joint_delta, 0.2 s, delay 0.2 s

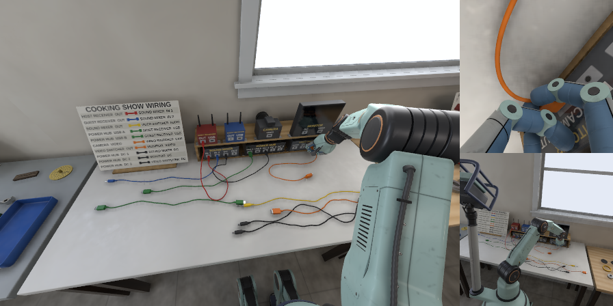R joints 32 36 80 26 36 -49, 570 -319 27, 39 -5 -92, 92 2 39, 14, tips 0 27 100, 8 -2 129, -8 -2 129. Torso joints 164. Base. Head -8 45. Camera 60 199 596, 70 -10 -71, -14 -99 0

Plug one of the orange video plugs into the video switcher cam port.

R492518465490509518487t500500501i490502495m511502495 B500500500 E500500
